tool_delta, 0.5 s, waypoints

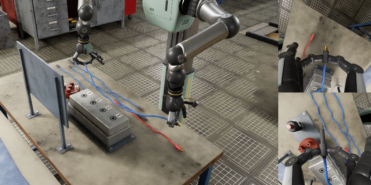R -279 766 1470, -4 99 11, 96 1 28, 13, tips 0 -19 129, 23 103 128, 0 12 132, -23 103 128. L 190 766 953, 8 100 -5, -43 -1 -90, 8, tips 0 16 128, 23 -78 145, 0 -10 131, -23 -78 145. Base. Camera 1838, 3 54 84, 100 -5 0

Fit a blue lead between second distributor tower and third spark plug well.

R508452473499474535487t500511494i500500501m500482489r500500500 L444520465499478467492t500492495i500500500m500514492r500499500 B500500500
